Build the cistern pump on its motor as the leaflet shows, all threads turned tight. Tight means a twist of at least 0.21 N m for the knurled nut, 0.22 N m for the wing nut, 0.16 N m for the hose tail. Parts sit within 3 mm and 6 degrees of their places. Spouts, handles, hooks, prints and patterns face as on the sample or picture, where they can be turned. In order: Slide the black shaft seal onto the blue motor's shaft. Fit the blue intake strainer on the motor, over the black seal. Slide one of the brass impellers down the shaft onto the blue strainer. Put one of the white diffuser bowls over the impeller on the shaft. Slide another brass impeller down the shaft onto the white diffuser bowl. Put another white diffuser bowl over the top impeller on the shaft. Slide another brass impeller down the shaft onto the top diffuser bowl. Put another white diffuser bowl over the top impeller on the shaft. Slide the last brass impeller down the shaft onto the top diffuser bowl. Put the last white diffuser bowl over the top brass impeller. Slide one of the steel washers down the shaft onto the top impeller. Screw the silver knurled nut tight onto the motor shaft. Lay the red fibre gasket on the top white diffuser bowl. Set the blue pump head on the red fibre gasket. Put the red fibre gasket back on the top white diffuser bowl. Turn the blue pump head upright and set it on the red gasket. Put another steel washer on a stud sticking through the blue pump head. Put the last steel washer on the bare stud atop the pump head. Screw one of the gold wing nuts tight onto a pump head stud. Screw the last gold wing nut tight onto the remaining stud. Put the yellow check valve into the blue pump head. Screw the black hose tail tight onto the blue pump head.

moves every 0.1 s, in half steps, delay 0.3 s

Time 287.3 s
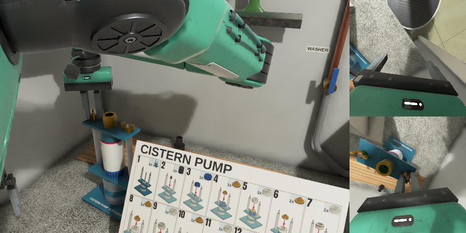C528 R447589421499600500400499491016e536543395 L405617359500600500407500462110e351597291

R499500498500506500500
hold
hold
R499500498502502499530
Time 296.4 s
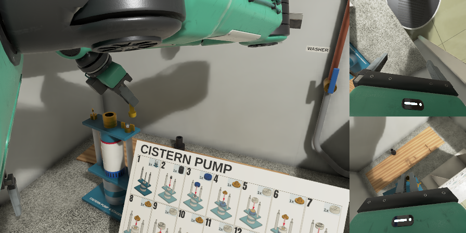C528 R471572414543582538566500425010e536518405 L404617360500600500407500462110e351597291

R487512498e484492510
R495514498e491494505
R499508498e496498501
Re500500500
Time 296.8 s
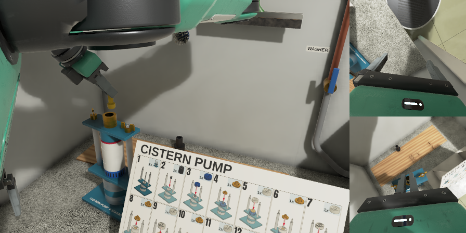C528 R462569414543581539567500426010e529513409 L404617359500600500407500462110e351597291

hold
R499498496
hold
hold
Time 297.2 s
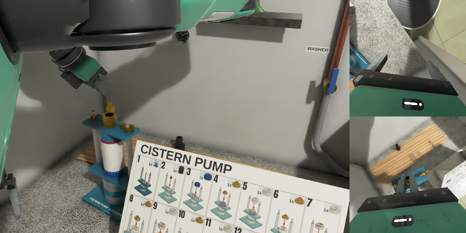C528 R462572414543582539567500425010e528513410 L405617359500600500407500462110e351597291

R499498496
R498498494
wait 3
R497502497501498502500e496492501
R494506496e495488504
R494508496e491488505
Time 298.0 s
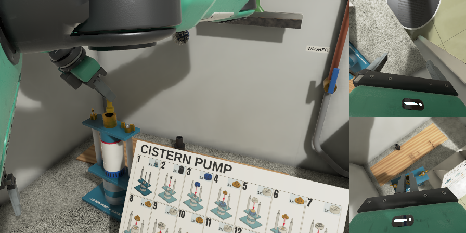C528 R462572414543582539567500426010e528513410 L405617359500600500407500462110e351597291

R495508498e491490505
R497508497e491486505
R499506496e495488504
Re494494502
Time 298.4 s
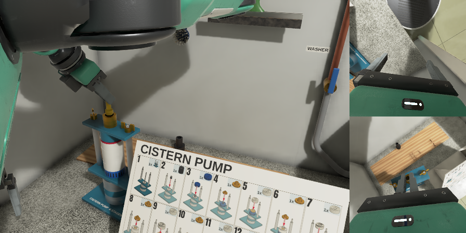C528 R461573413542582539567501426010e527511410 L405617359500600500407500462110e351597291

R499500498
hold
hold
R499508496e492496503
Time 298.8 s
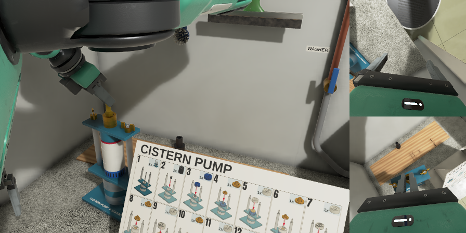C528 R461575414542582539567501426010e526509411 L404617359500600500407500462110e351597291

R499518496e489494504
R499522496e489496504
R499520498e491496503
R499518498e492500503
R499512498
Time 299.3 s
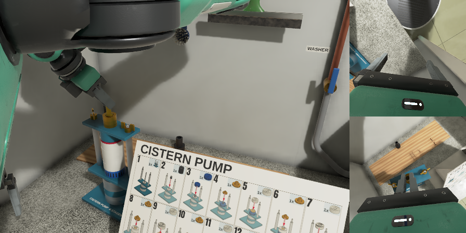C528 R461577413542582539567501426010e525508411 L405617359500600500407500462110e351597291

R499506496
hold
R499502496500498500500
hold
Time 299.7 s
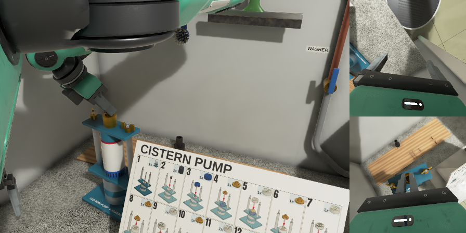C528 R461581414542582539567501426010e524508412 L404617359500600500407500462110e351597291

hold
R499502496498500501513
hold
hold
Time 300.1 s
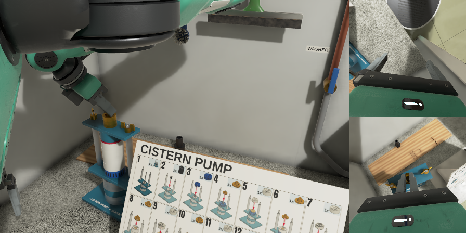C528 R461581414542581540568501426010e524508412 L405617359500600500407500462110e351597291

hold
R497498499
R497488499e497478503
R500476500e493458504
R503470503
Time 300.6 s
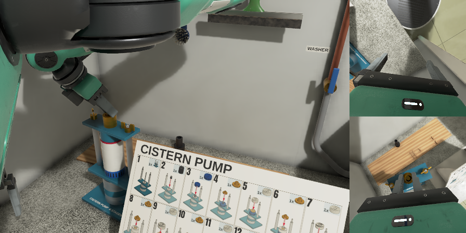C528 R461581413542582539568501426023e524508412 L405617359500600500407500462110e351597291

R510476509
R522492528
R533510548
R545528565500498500500
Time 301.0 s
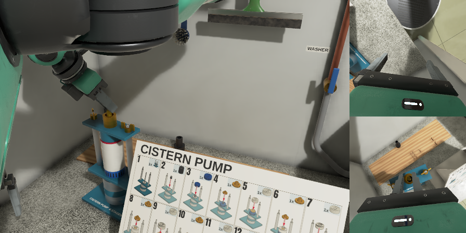C528 R462577414542582539568501427023e525502412 L404617359500600500407500462110e351597291

R552538573500494500516
R554546577501486502500e549502475
R551552574501480502500
R548558572499476503500
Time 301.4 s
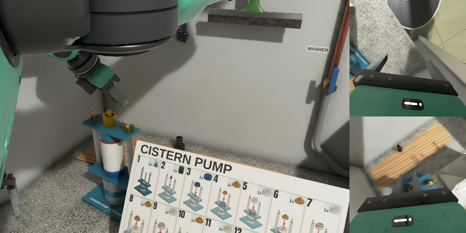C528 R468579424542582539568500427023e531502409 L405617359500600500407500462110e351597291

R547562570499474503500
R547564570499472503500
R545562569499472503500
R545564569497472503500
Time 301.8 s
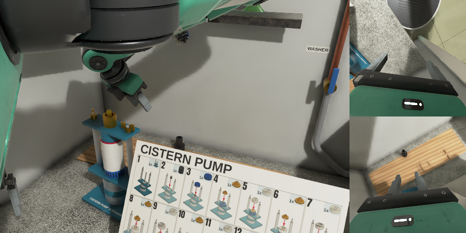C528 R480592442534583544578501438039e543504402 L405617359500600500407500462110e351597291

R545562569497474503500e508514493
R544562567499474503500e496514501
R542562568499472503500e494522502
R541564564498472501500e494540500
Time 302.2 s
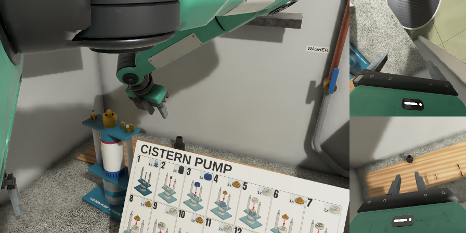C528 R489605456525585547588501452039e546507400 L405617359500600500407500462110e351597291

R539562559498476501500e490540501
R529562541499484503500
R515560525499490503500
R503548509500494500500
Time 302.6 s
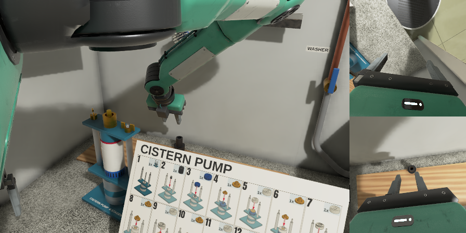C528 R498619471515586549595501470039e546512399 L404617359500600500407500462110e351597291

R498532501
R499514496
R499502496
hold
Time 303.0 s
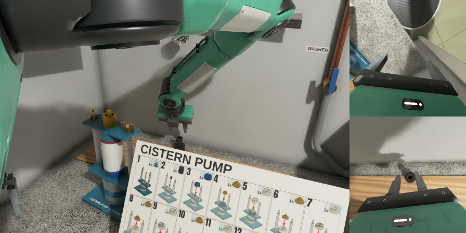C528 R503631478510586549598501478039e542519401 L405617359500600500407500462110e351597291

hold
R501508497
R504518494
R502530495
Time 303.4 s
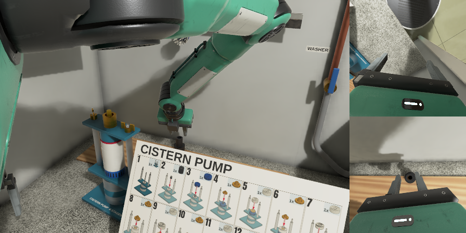C528 R503634478510586550598501479039e541520401 L405617359500600500407500462110e351597291

R501534496
R499530496
R499518496500500500500
R499506496
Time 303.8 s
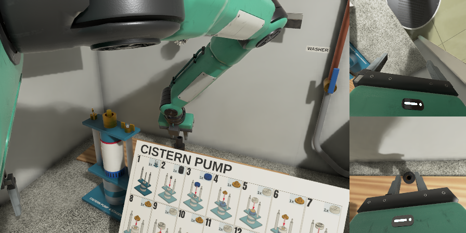C528 R503639477510586550598501479039e540523401 L405617359500600500407500462110e351597291

hold
hold
R499498498500500500461
hold
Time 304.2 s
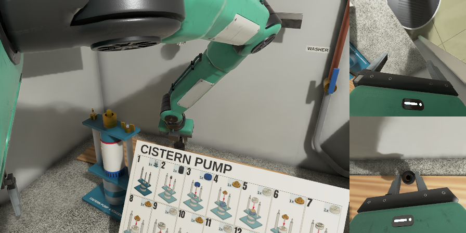C528 R503643477510586549598501479039e538526402 L405617359500600500407500462110e351597291

hold
hold
R499490498
R499478498
R499458496
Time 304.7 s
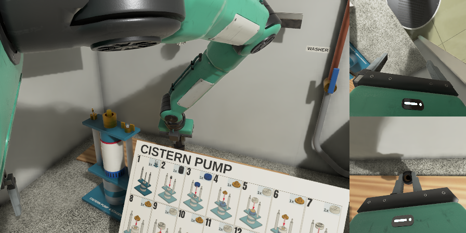C528 R503643477510586549598501479022e538526402 L405617359500600500407500462110e351597291

R496440493
R490428482e524456496
R479424469e530456490
R467424454e533462485
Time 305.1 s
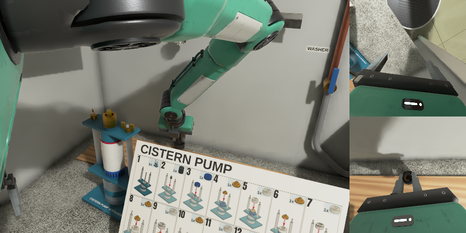C528 R503639477510586549598501479022e540523401 L405617360500600500407500462110e351597291

R461424441e532466483
R456422435
R454424433
R452424434
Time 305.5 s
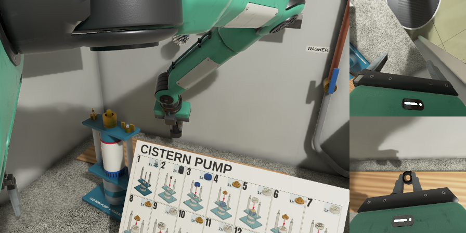C528 R499624471510586549598501479022e547514399 L404617359500600500407500462110e351597291

R453424431
R453422431
R454422433
R454424433499502498500e501478502
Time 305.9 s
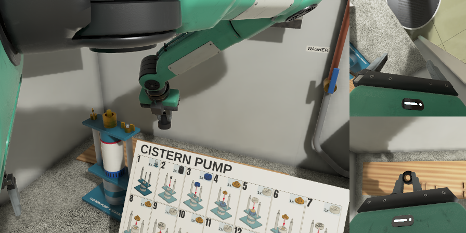C528 R490608458510586549598501479022e553508395 L405617359500600500407500462110e351597291

R454424433e492472509
R451424432
R451428430
R449432426
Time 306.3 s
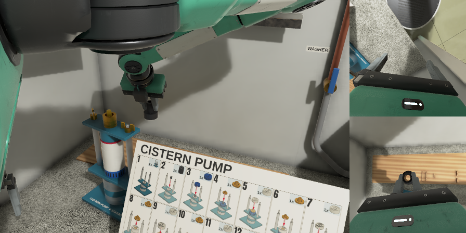C528 R481592443510586549598501478022e556504393 L405617359500600500407500462110e351597291

R446438423
R449446426
R455458435
R466476450
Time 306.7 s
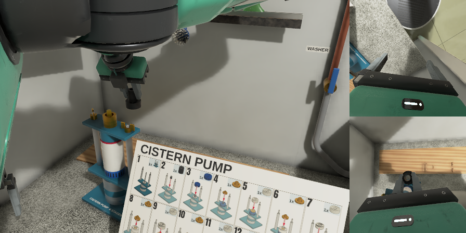C528 R471576429511586549598501478022e553499395 L404617359500600500407500462110e351597291

R478498467
R487510481
R495516491
R499512496e497502503
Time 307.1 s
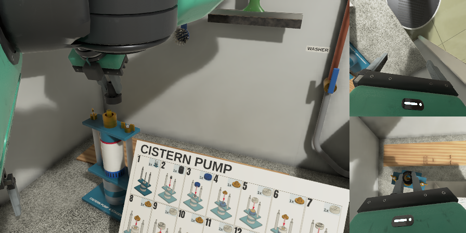C528 R462568416511586549597500478022e545497401 L404617359500600500407500462110e351597291

Re496498501
hold
hold
hold
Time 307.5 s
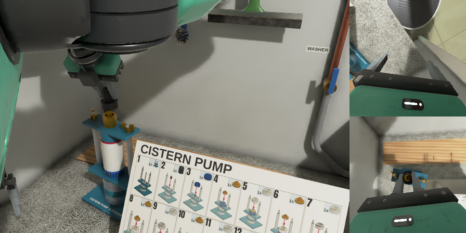C528 R461571413511586549597500478022e542498403 L405617359500600500407500462110e351597291

R497508497
R494516496500498500500
R494522496
R497524497
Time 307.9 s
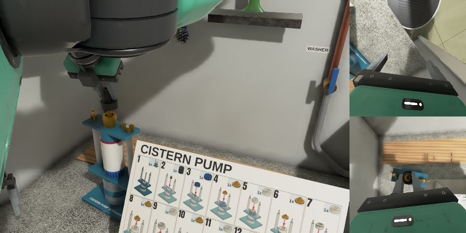C528 R461571413511586549597500478022e542498403 L404617359500600500407500462110e351597291

R499522496
R499514496
R497506499
hold
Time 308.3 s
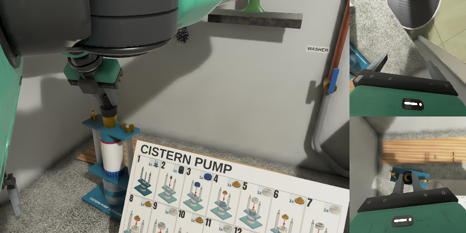C528 R460575413511586549598500478022e541500404 L404617359500600500407500462110e351597291

hold
R499500498
R499500498500500500510
hold
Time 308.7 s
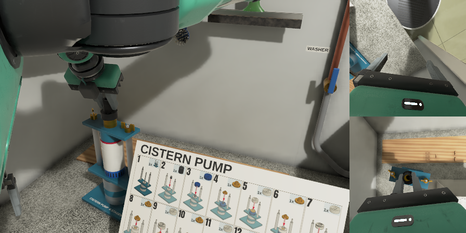C528 R460577413510586549598500479022e540501404 L405617359500600500407500462110e351597291

hold
hold
R499498496498500501500
R499498496492500503500
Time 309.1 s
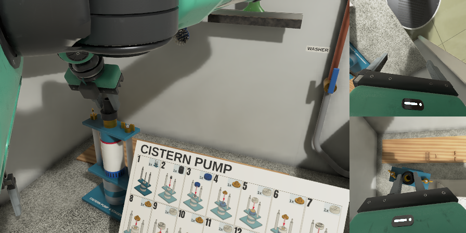C528 R460578413510587549598500479032e541501404 L404617360500600500407500462110e351597291

R499500496484500503500
R499500496476500504500
R499500496470500506500
R499500496467500509500
R498500494467500509500e519488487
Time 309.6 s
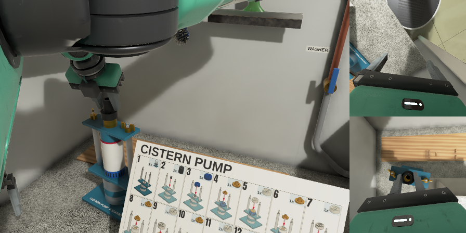C528 R460578413509589544598501479032e542501403 L404617359500600500407500462110e351597291

R498500494467500507500
R496498495468500507500
R496498495473500507500
R498498494480494505500
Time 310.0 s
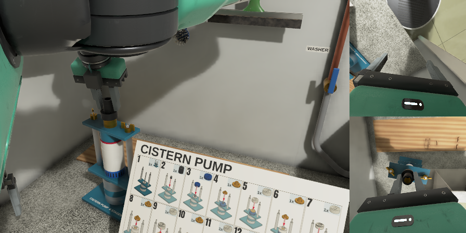C528 R460578413504597522598501478032e547499400 L405617359500600500407500462110e351597291

R501498496488456502500
R499498496496416499500
R499498496500396500500e495494504 Le501502502
R499498496502390499500
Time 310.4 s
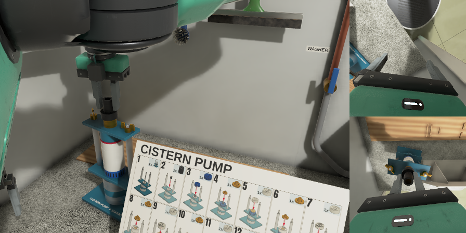C528 R460578412500600501599501483032e549499399 L405617359500600500407500462110e351596291

R499498498502390499500
R499498498500396500500
R499498498500414500500e499490503
R499498496500438500500 Le499500503
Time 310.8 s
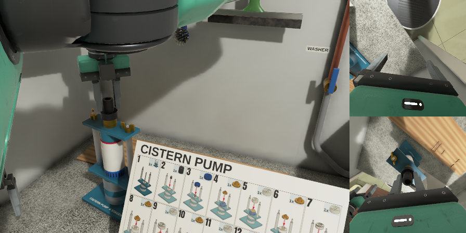C528 R460579412500600500588500547032e548498399 L404617359500600500407500462110e351597291

R497498497500466500500
R499498496500488500500
hold
R499498496500500500468
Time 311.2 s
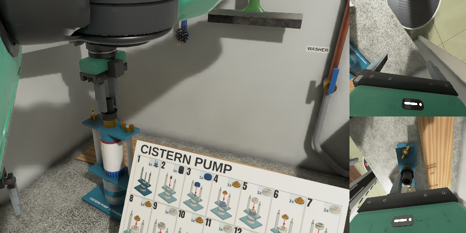C528 R460578412500600500544500590032e548497399 L405617360500600500407500462110e351596291

hold
hold
hold
hold
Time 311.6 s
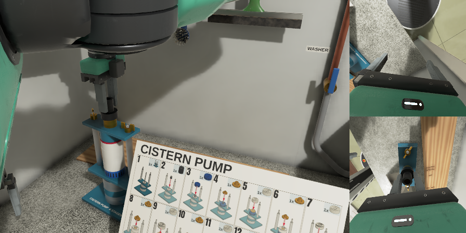C528 R460578412500600500538500592031e548498399 L405617359500600500407500462110e351597291

hold
R499498498500546500500e494498502
R499498498500590500500
R499498498500606500500
R499498498500608500500e496504501
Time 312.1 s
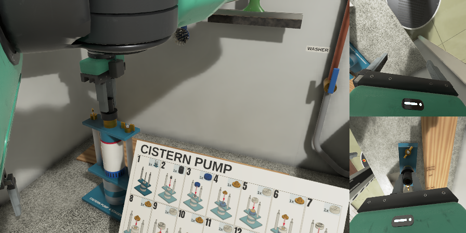C528 R460578412500600500538500592023e548498399 L405617359500600500407500462110e351597291

R499498498500608500500
R499498498500608500500
R499498498500608500500e496504501
R499498498500608500500
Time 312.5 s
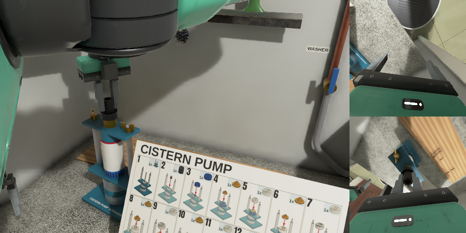C528 R460578412499600500589500545023e548499399 L405617359500600500407500462110e351597291

R497498499500608500500
R497498499500608500500e499506503
R497498499500608500500
R497498499500608500500e497502503
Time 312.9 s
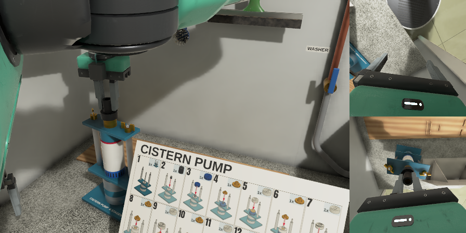C528 R460578412499600500595501468023e549499398 L405617359500600500407500462110e351597291

R497498499500608500500
R497498499500608500500
R497498499500608500500e497502503
R497498499500608500500
